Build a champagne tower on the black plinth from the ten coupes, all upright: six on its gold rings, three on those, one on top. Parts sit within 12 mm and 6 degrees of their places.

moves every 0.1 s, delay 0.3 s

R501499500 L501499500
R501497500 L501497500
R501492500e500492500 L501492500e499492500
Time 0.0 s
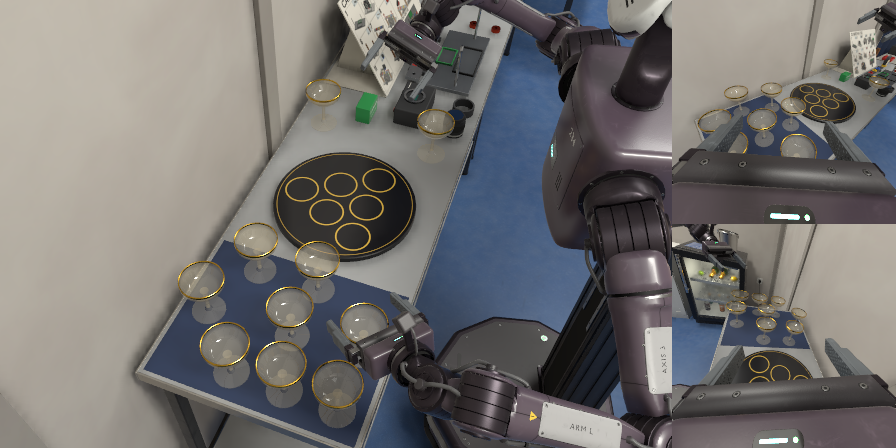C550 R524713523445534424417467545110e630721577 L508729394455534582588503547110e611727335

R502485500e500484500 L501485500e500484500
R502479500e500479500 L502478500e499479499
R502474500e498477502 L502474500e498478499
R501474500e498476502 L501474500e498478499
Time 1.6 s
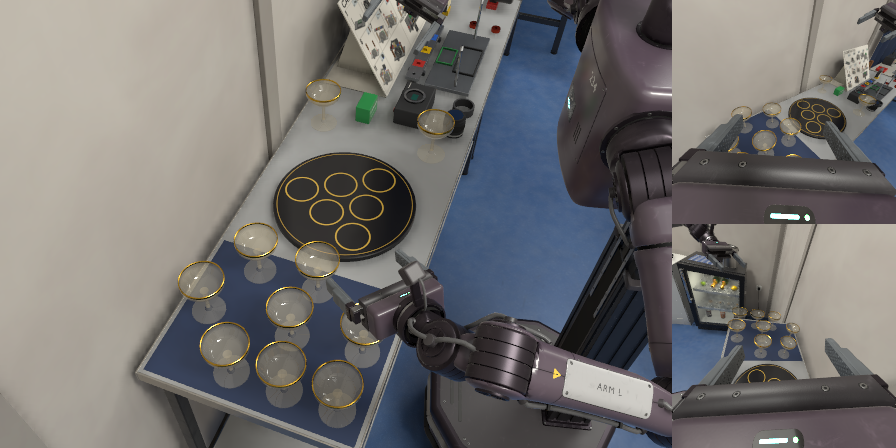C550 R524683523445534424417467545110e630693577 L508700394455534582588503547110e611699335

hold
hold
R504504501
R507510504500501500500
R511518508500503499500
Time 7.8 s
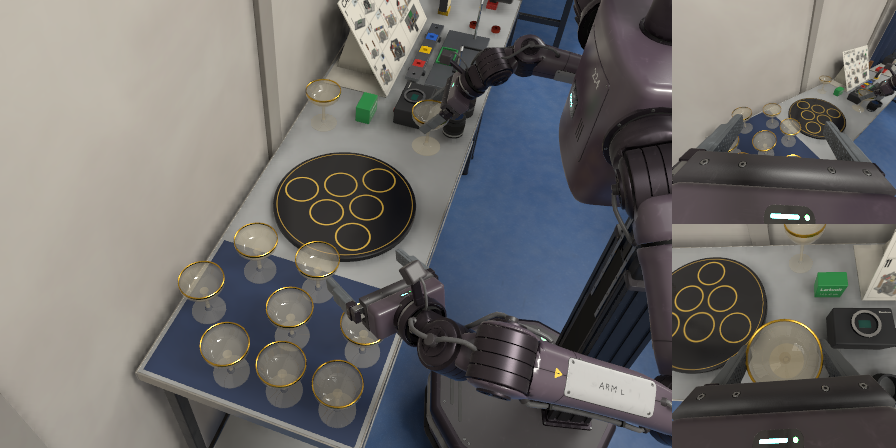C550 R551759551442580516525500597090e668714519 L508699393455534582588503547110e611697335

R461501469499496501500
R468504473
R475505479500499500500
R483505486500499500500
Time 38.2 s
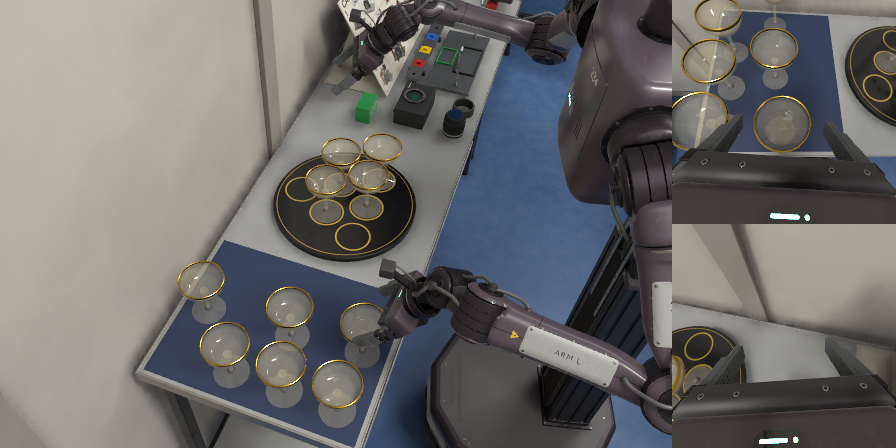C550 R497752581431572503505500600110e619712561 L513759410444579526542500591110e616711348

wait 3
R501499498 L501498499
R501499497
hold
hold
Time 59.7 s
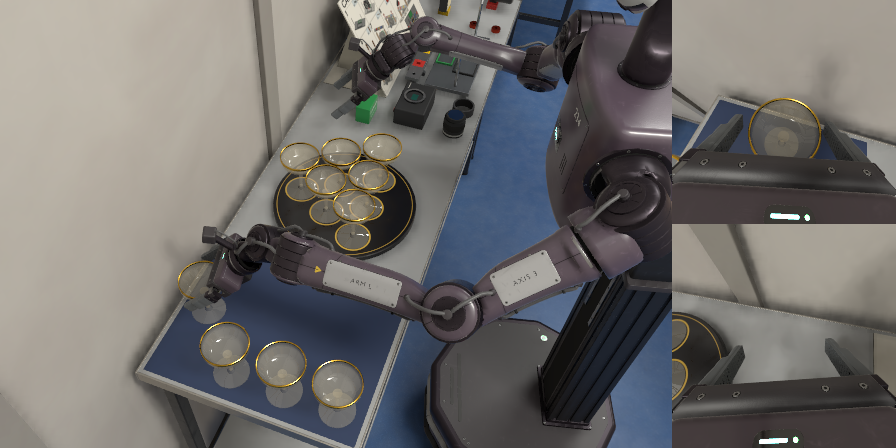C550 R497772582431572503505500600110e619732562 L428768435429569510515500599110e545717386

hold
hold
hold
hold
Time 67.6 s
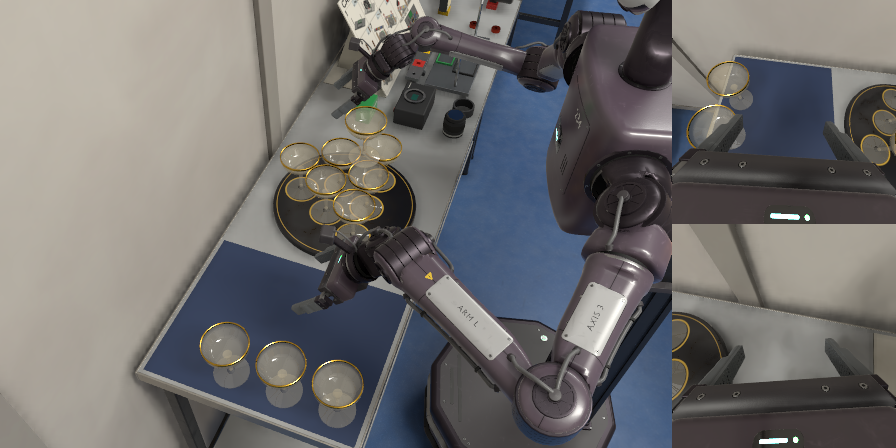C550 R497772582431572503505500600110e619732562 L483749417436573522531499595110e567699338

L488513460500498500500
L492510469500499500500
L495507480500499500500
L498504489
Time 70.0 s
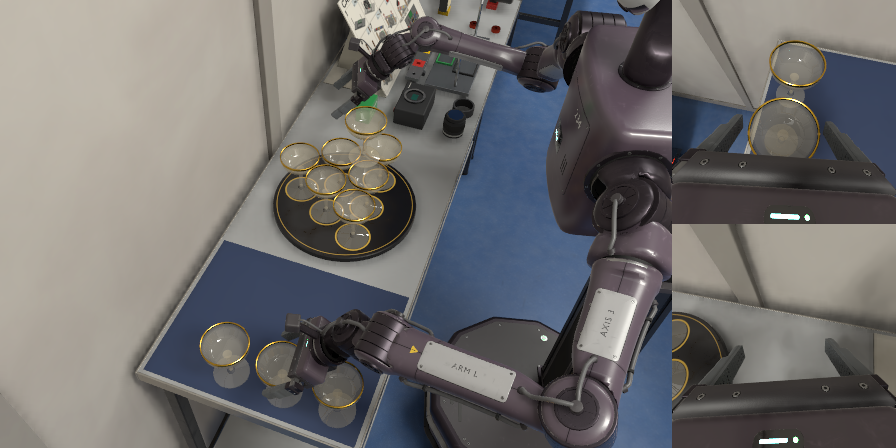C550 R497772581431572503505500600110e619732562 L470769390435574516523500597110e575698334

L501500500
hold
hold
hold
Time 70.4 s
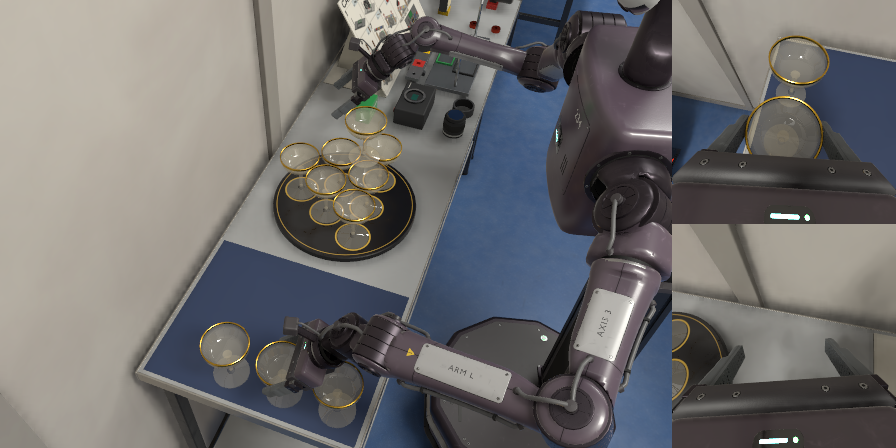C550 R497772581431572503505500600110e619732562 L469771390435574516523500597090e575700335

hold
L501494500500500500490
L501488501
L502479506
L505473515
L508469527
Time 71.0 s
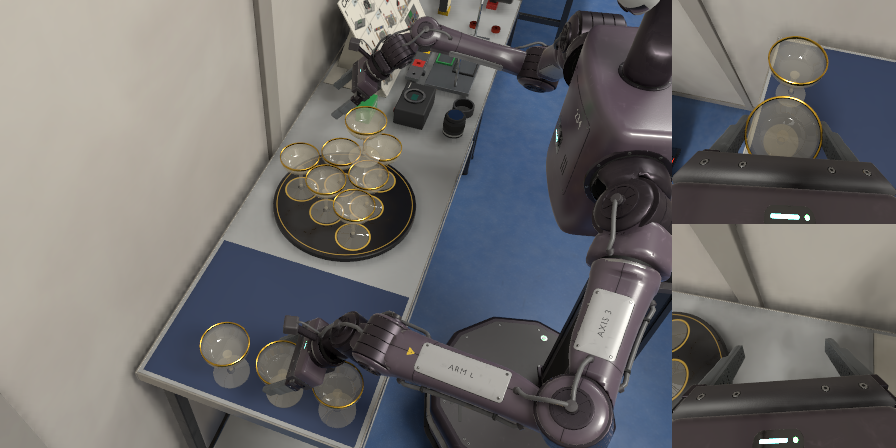C550 R497772581431572503505500600110e619732562 L469770390435574515523500597090e575700335

L511469538500501500500
L511471545500502500500e480502512
L511473547500503500500
L510476548500503500500
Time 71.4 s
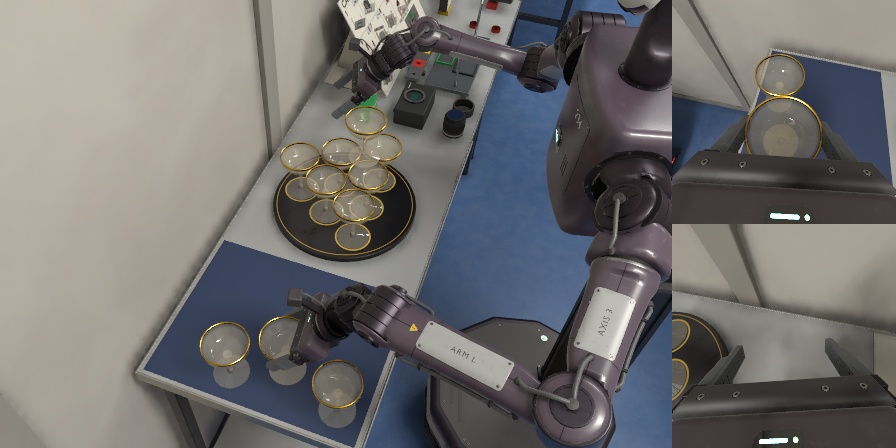C550 R497772581431572503505500600110e619732562 L472758399435574515523500597090e573698335

L510478549501503500500
L510479550501504501500
L510481550500504501500
L509482551500504500500
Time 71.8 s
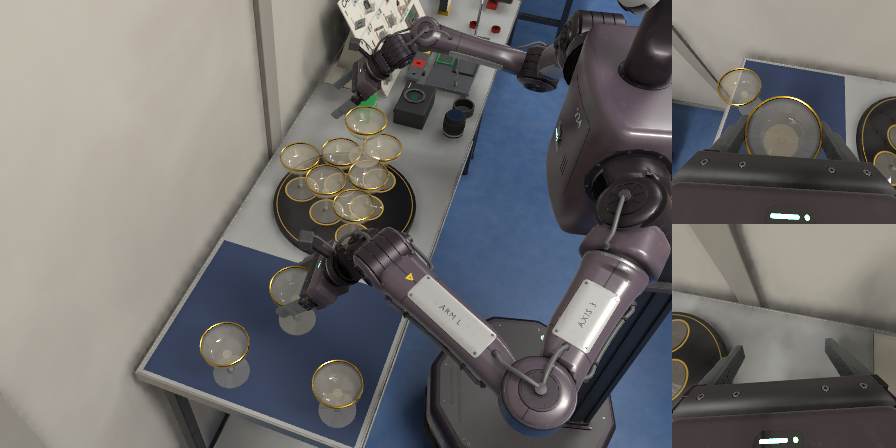C550 R497772582431572503505500600110e619732562 L476748420435574518527500596090e564700341

L508483552500504500500
L507485552500504500500
L507486552500504500500
L507487552500504500500e476489544
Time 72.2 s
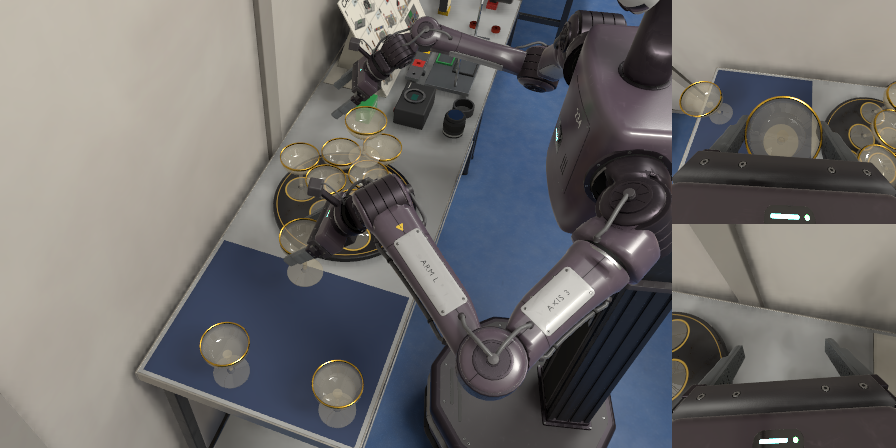C550 R497772582431572503505500600110e619732562 L479740439436574522532500595090e551703355

L507488552501503500500e479482543
L506489552501503500500
L505490552500504500500
L504492552500504500500
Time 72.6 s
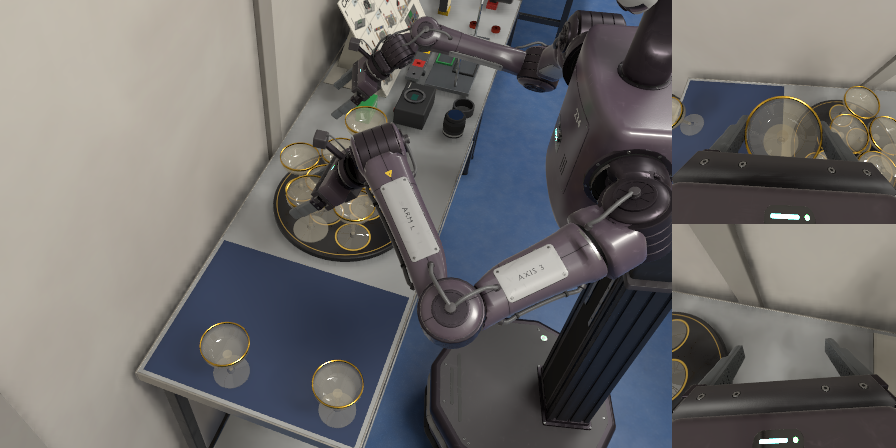C550 R497772582431572503505500600110e619732562 L482735463438574525538500592090e540701374

L504493552500503500500
L503494552501502501500
L503496551501502501500
L502498544
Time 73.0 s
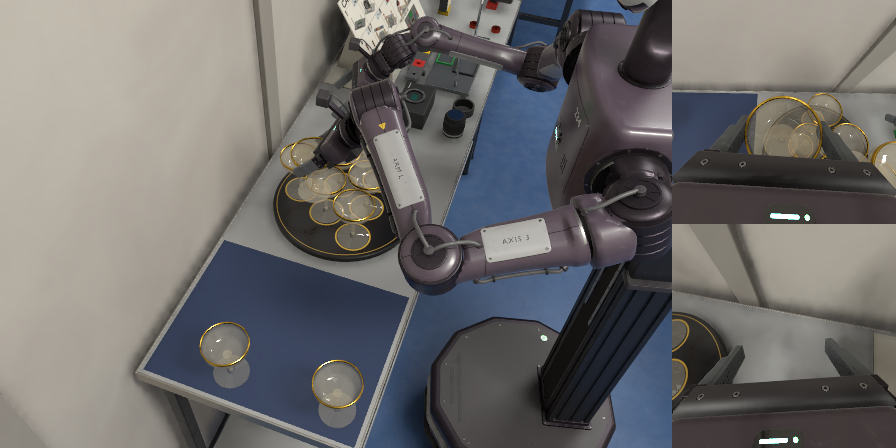C550 R497772582431572503505500600110e619732562 L483731489440574529543500590090e534695394

L501499535
L501500523
L501501512
L501500504
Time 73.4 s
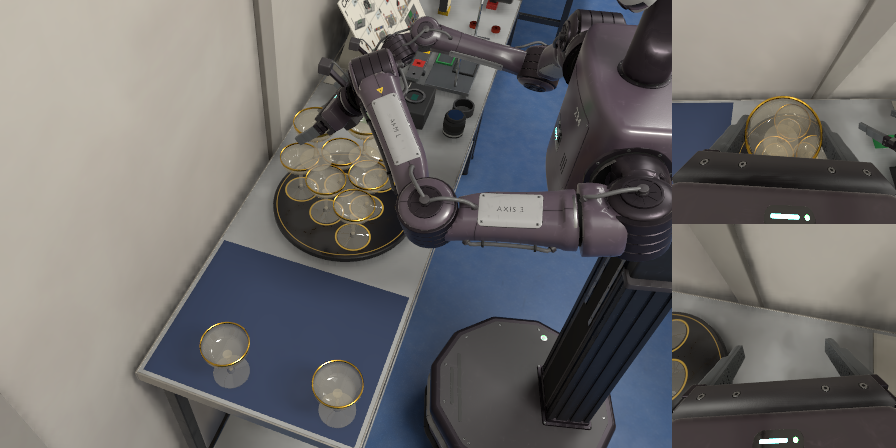C550 R497772582431572503505500600110e619732562 L484730509440574530545500589090e534691414

hold
hold
hold
hold
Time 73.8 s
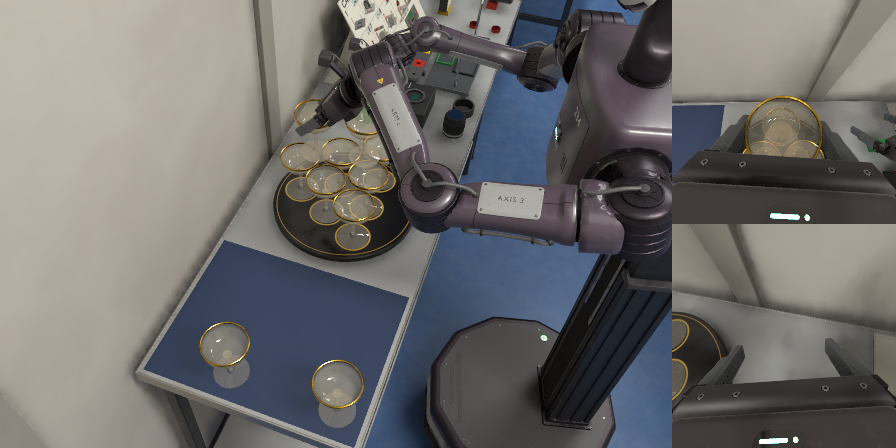C550 R497772582431572503505500600110e619732562 L484731517440574530545500589090e536690420

hold
L502498497
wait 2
L501499498
hold
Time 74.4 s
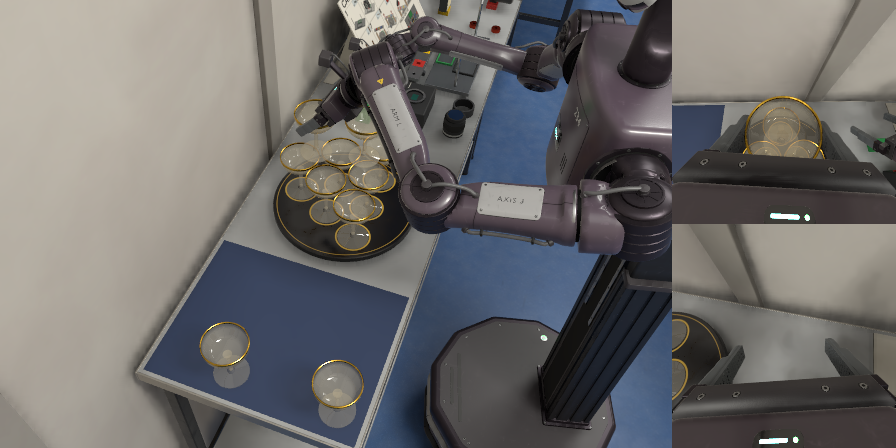C550 R497772582431572503505500600110e619732562 L484731516440574531545500589090e536690420

hold
L505502499
L508506499
L508511499
L507514499
L505513499500500500500
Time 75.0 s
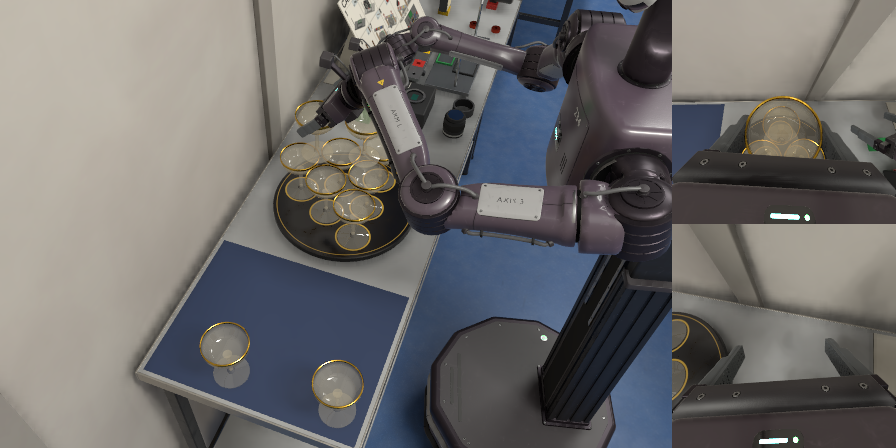C550 R497772582431572503505500600110e619732562 L485732516440574530545500589090e536690420

L503510499
L502506499
L502502498500500500513
L502500498
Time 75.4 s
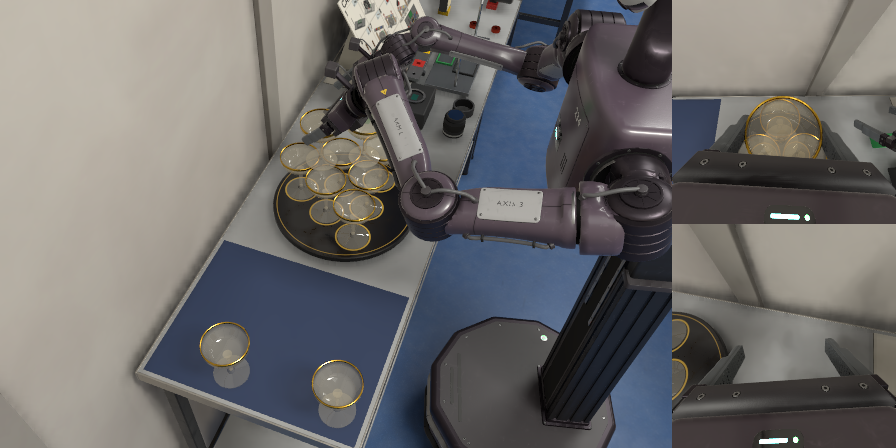C550 R497772582431572503505500600110e619732562 L487738516440574530545500589090e536693419

hold
hold
hold
hold
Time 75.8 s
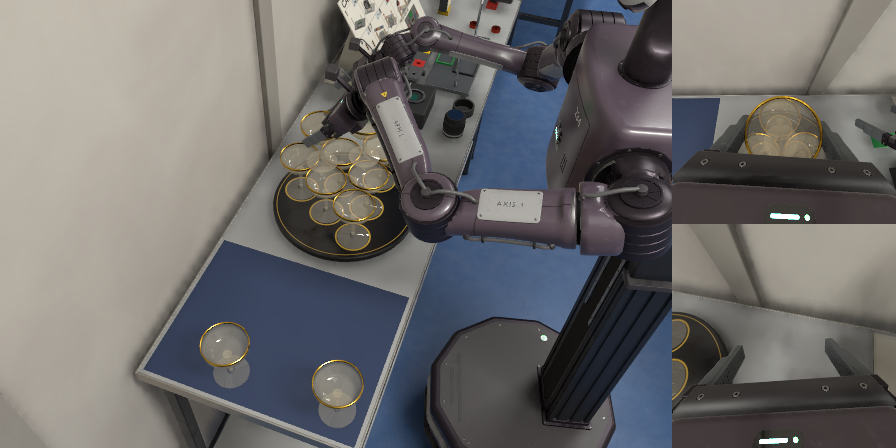C550 R497772582431572503505500600110e619732562 L487739516440574530545500589090e536694419

L501499499
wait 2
L503494498
L505488496
L508479494
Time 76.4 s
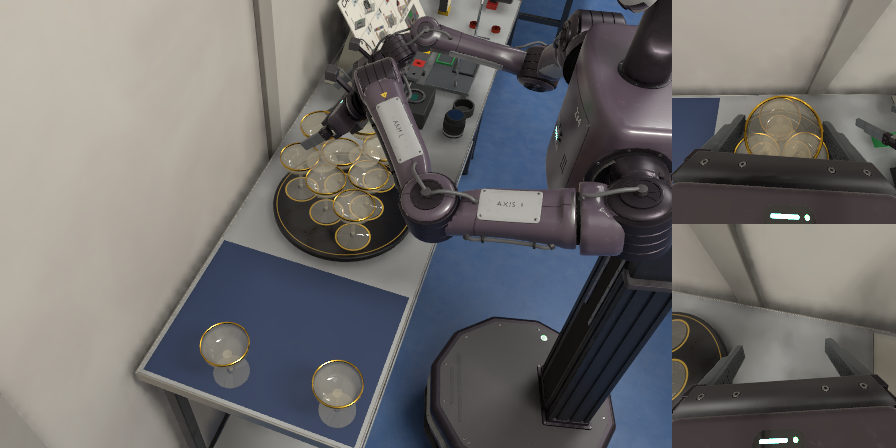C550 R497772582431572503505500600110e619732562 L487739516440574530545500589103e536694419

L511471491500500500507
L511466481
L507465469e492480482
L500471458500499500500e490471469
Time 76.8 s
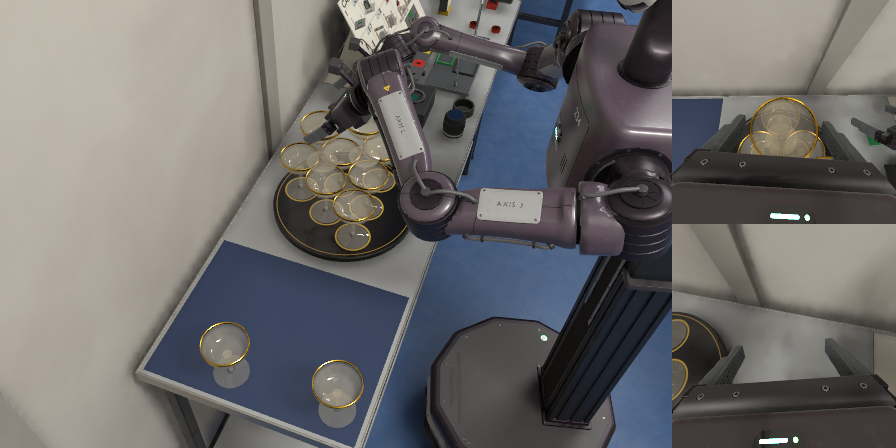C550 R497772582431572503505500600110e619732562 L489733515440574530545500589103e536693418

L495480450500498500500e491469458
L491489446e495471450
L488496446500498500500e499472449
L486501447500498500500e505475449
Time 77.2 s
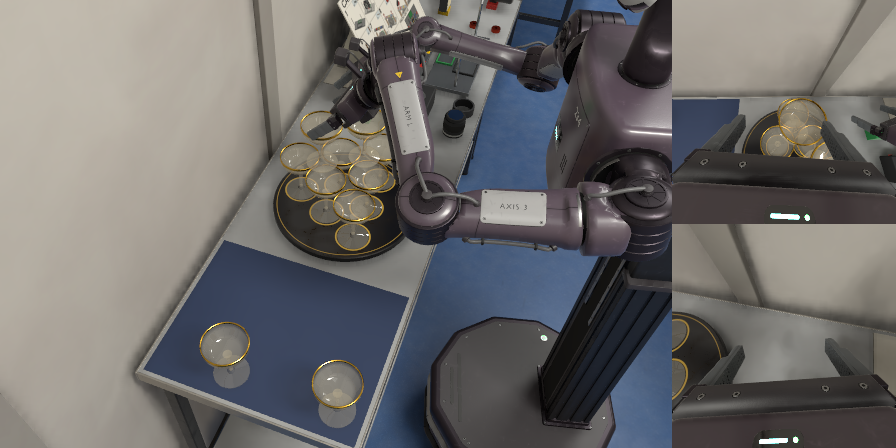C550 R497772582431572503505500600110e619732562 L491719501439573530545500589103e533685410

L485505448500498500500e508480453
L483508449500498500500e511493455
L483511450500497500500e513503459
L482514450500497500500e515511461
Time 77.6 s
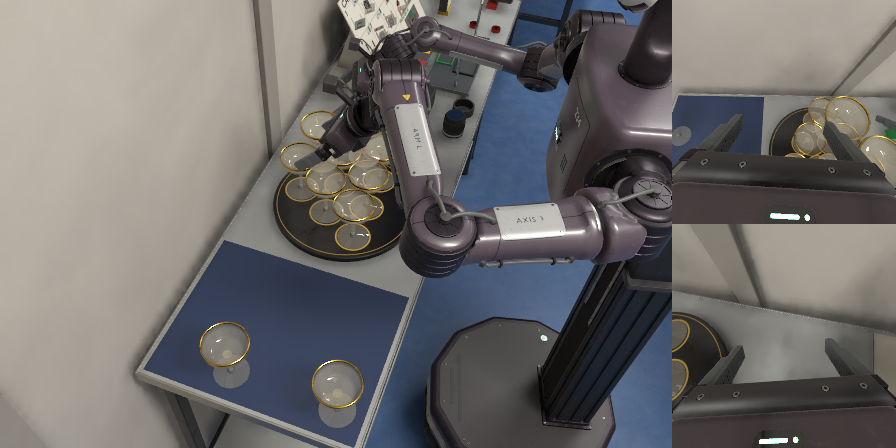C550 R497772582431572503505500600110e619732562 L486718481438573529542500591110e533673387

L481515451500498501500e515517463
L481518452500498501500
L481520453501497501500
L480520455501497501500
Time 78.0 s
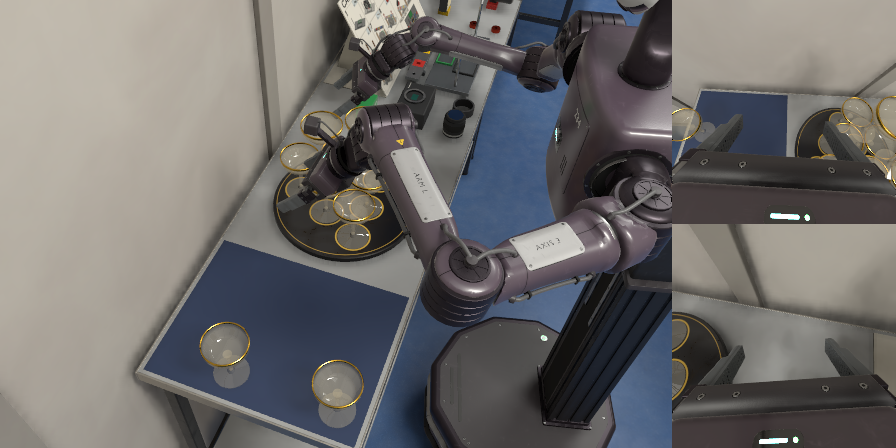C550 R497772582431572503505500600110e619732562 L477724456437573526538500592110e538673368

L481522455500498500500
L480523455500498500500
L479523456500497501500
L480525457
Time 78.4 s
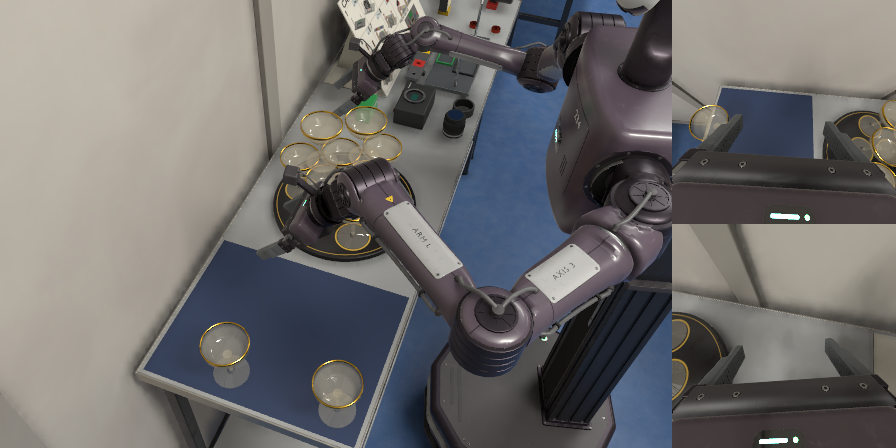C550 R497772582431572503505500600110e619732562 L469732439435572524535500594110e547679354

L480526458501498501500
L480527459
L480527462e503505498
L483524467
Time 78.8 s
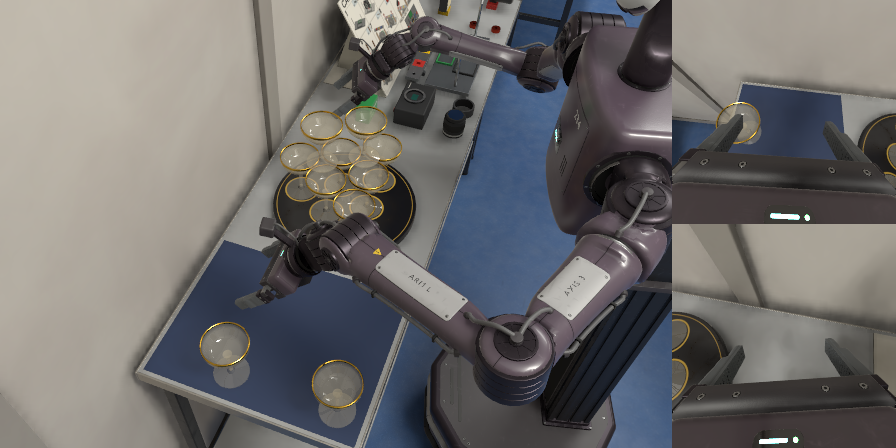C550 R497772582431572503505500600110e619732562 L458744417434572522532500595110e553683346

L486519474
L491514483
L495508491
L499504496
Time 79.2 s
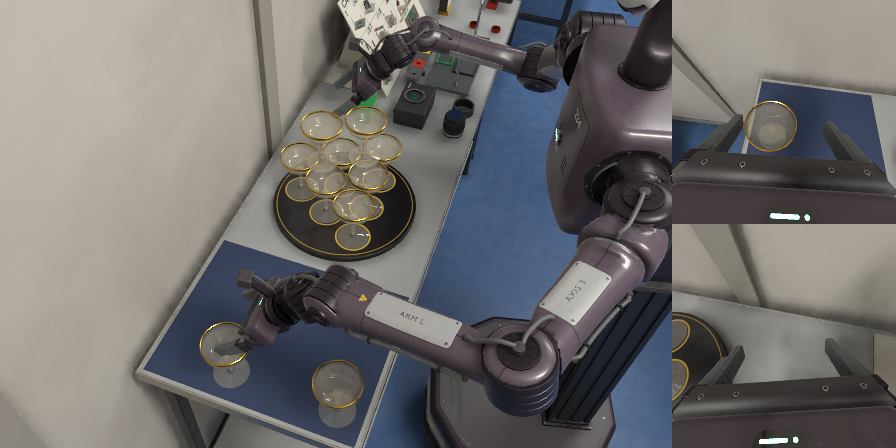C550 R497772581431572503505500600110e619732562 L450756402434572522531500595110e556686344

hold
hold
hold
hold
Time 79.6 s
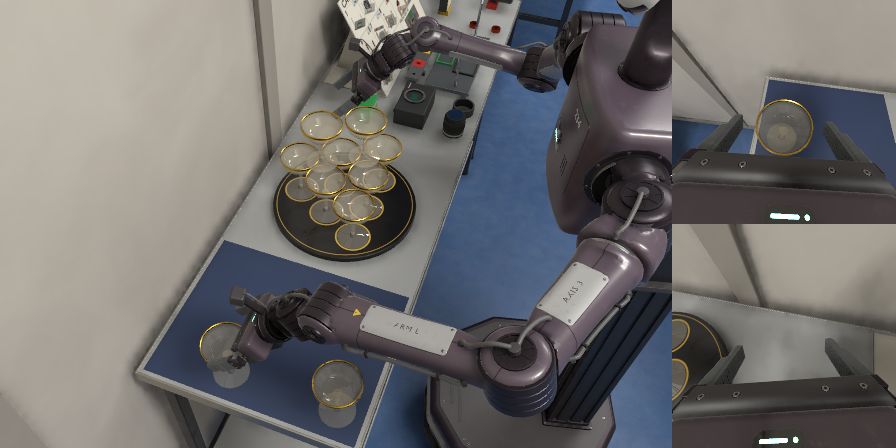C550 R497772582431572503505500600110e619732562 L447759398434571522531500595110e556687345

L501499501
hold
L501499501
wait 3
L499505500500499500500
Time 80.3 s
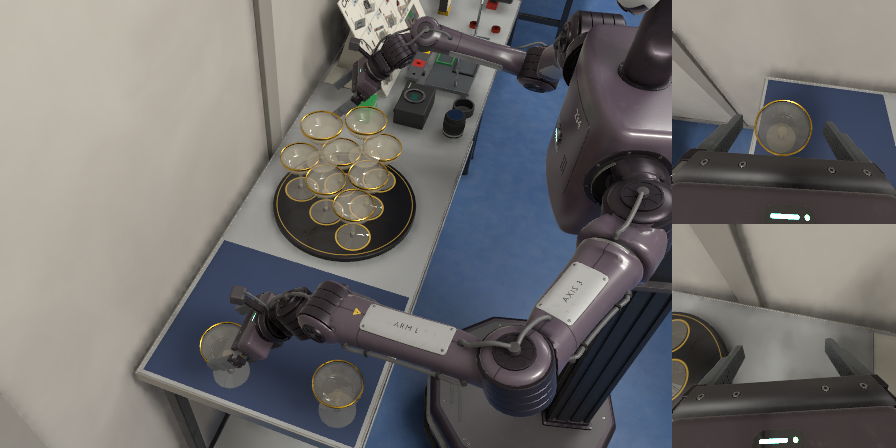C550 R497772582431572503505500600110e619732562 L447759399434571522531500595110e556687345

L496511501
L494517502
L492520502
L494519503
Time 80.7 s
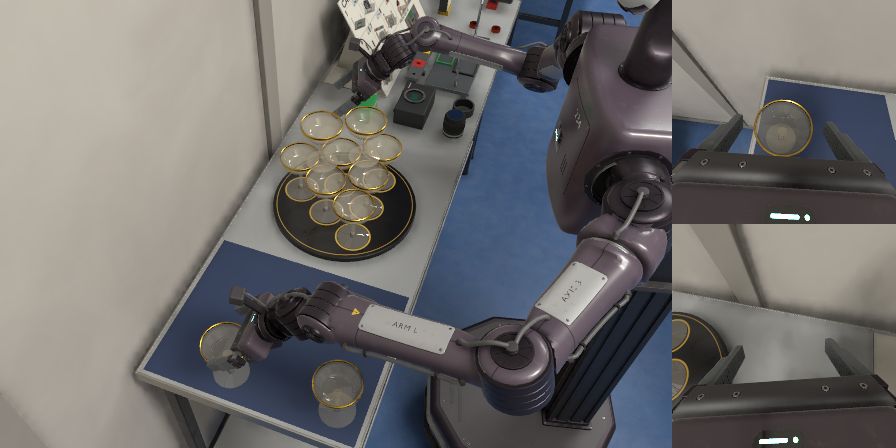C550 R497772581431572503505500600110e619732562 L447761399433572521530500595110e555688345

L495513502500500500472
L498508500
L500503500
hold
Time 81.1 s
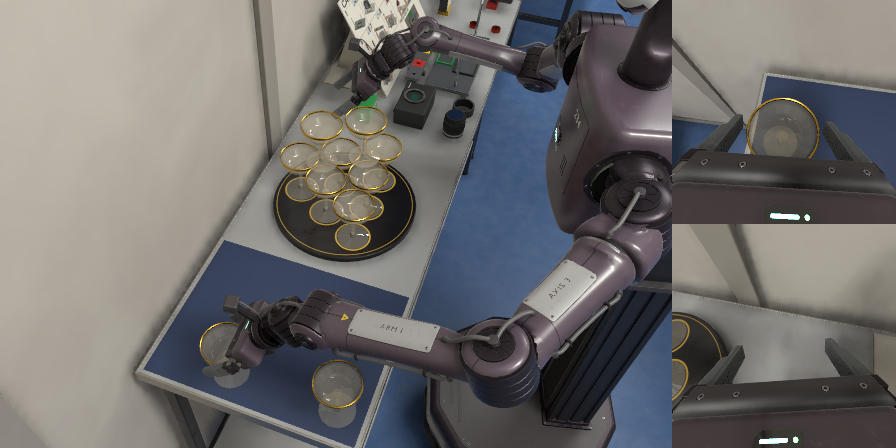C550 R497772582431572503505500600110e619732562 L443769400434572521530500595110e552692350

hold
hold
hold
hold
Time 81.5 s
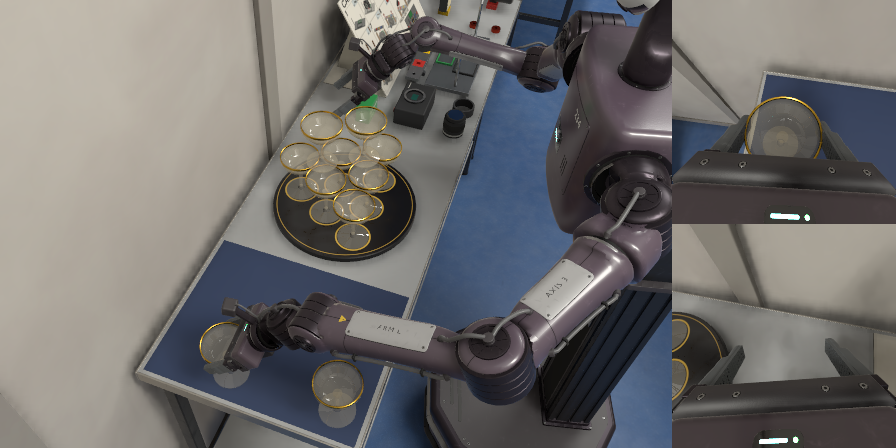C550 R497772582431572503505500600110e619732562 L443771400434572521530500595089e551693351

L501499499500500500490
hold
hold
L501499498
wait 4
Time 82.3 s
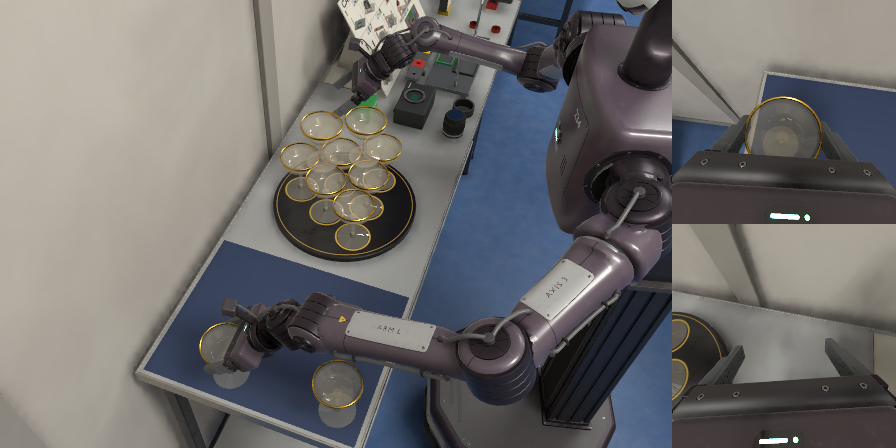C550 R497772582431572503505500600110e619732562 L442771400434572521530500595088e551693351

hold
L501494500
L501488501
L503478504
L507470509500501501500
L514465520500504501500
L520465530500506500500
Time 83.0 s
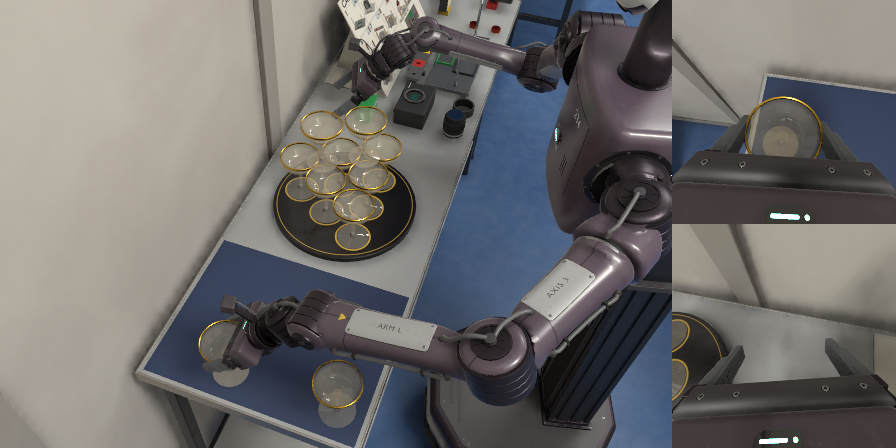C550 R497772581431572503505500600110e619732562 L442768400434572521530500595088e551692350

L524468537500509500500
L526473541500512500500
L527476543500515500500e496490503
L528478544500517500500
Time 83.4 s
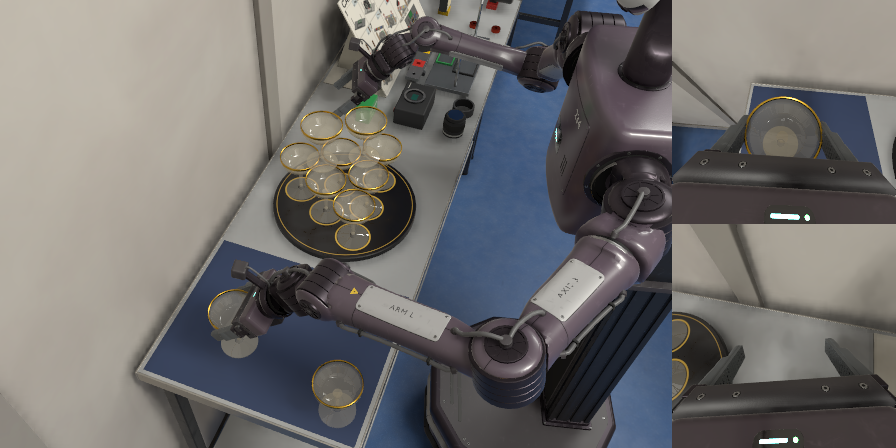C550 R497772581431572503505500600110e619732562 L449753410435571526537500593088e553687347

L529480544500518500500
L529482544500518500500
L530484544500518499500
L530485545501518499500
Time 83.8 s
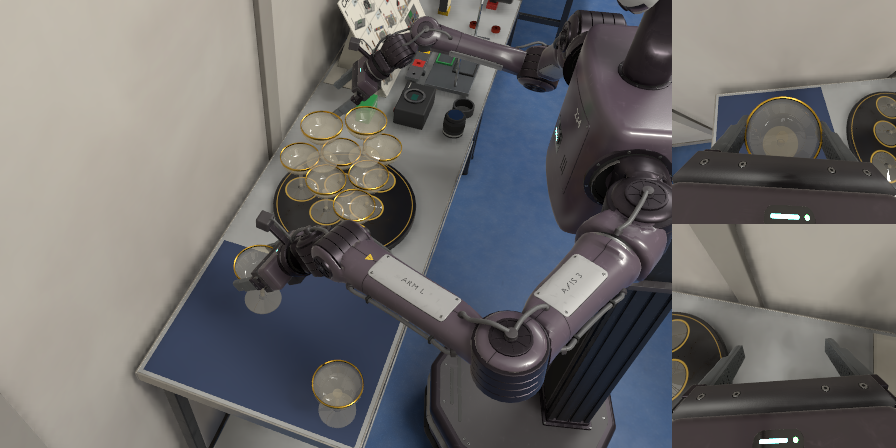C550 R497772582431572503505500600110e619732562 L461743430442571540557501582088e552683347

L531486544501519500500
L531487544500519500500
L532488544500518500500e485493520
L532489544500518500500e484493522
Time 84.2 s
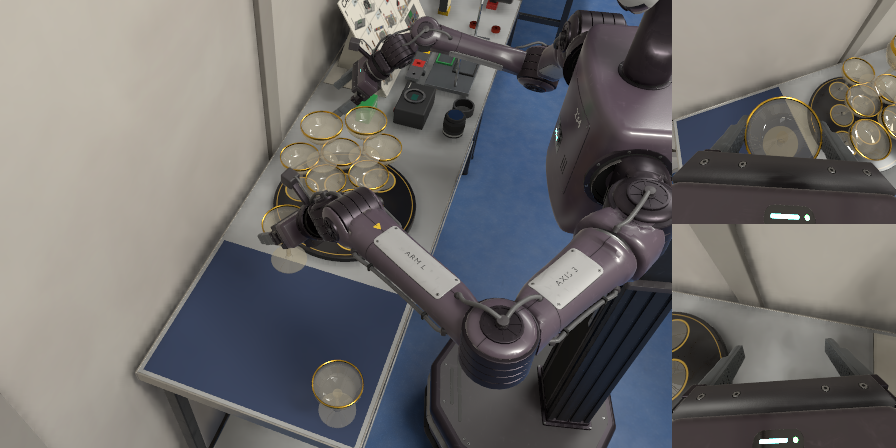C550 R497772582431572503505500600110e619732562 L472738447454572552575500566088e549681351

L532491544500516500500e484496524
L532492544501514500500e485498525
L532493543501511500500
L531494541500509500500
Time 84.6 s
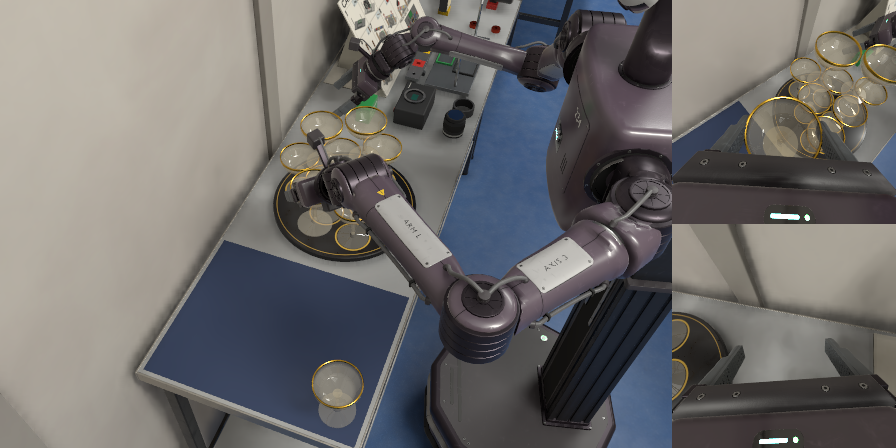C550 R497773582431572503505500600110e619732562 L487732469473572564592500540088e544678358

L526497536500506500500
L521498529
L514500519501501500500
L508500510
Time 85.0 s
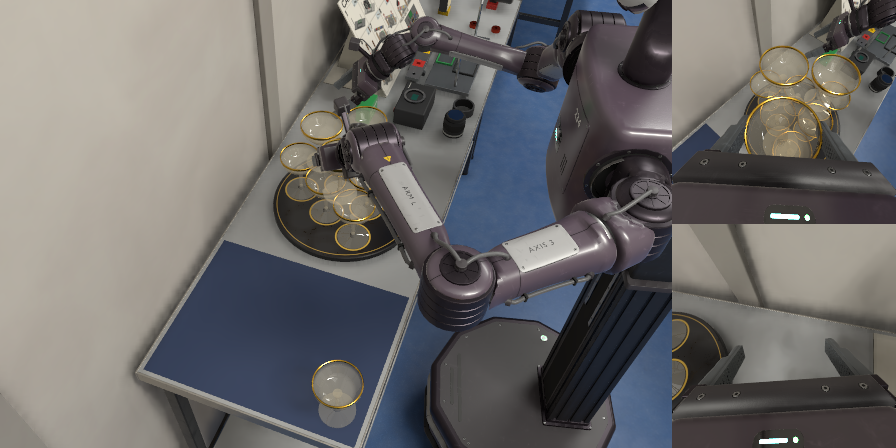C550 R497772582431572503505500600110e619732562 L500730489483572567597500524088e538678369

L505500503
hold
hold
hold
